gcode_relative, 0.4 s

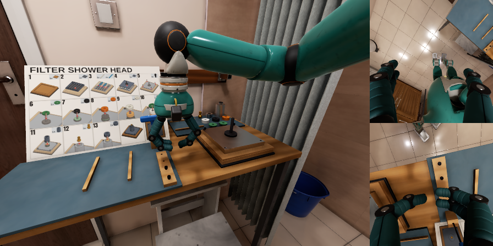R 368 -288 64, 1 0 -100, 66 75 1, 14, tips 0 -17 129, 12 15 130, -12 15 130. L 342 184 389, 0 0 -100, 0 -100 0, 126, tips 0 75 145, 12 -74 147, -12 -74 147. Base. Head -52 22. Camera 165 -73 252, 58 -73 -37, -78 -62 0

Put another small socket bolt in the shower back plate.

T1 G91 G1 X5.1 Y25.3 Z-23.9 A0.4 B0.2 C7.2 S14.8
